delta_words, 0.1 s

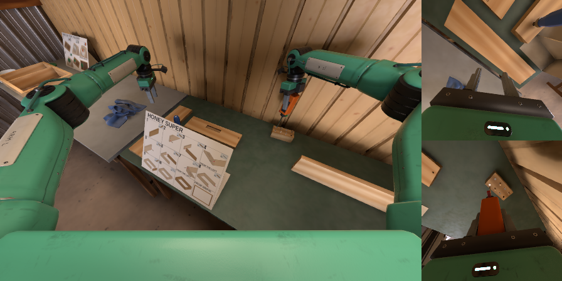R 385 430 581, 13 97 -21, 87 0 50, 42. L -308 441 665, -1 100 -1, -1 -1 -100, 48. Base. Head 0 50. Camera 1460, 0 77 64, 100 0 0

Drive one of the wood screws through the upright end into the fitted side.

R up 1 close 10 L right 0 tipaway 0 B500500500
